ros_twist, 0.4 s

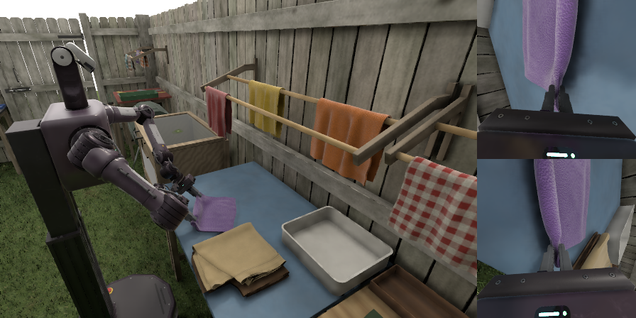R 386 -140 47, 61 -33 -73, 64 -34 69, 9. L 478 31 46, 59 -33 -73, -65 35 -68, 7. Base. Camera 137 -1054 811, 43 79 -44, 88 -48 -1

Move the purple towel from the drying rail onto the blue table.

right_twist: {linear: {x: -0.041, y: 0.023, z: -0.033}, angular: {x: -0.01, y: -0.04, z: 0.00}}
right_gripper: {position: 0.005}
left_twist: {linear: {x: -0.042, y: 0.022, z: -0.032}, angular: {x: -0.02, y: -0.05, z: 0.01}}
left_gripper: {position: 0.005}
cmd_vel: {linear: {x: 0.000, y: 0.000}, angular: {z: 0.000}}
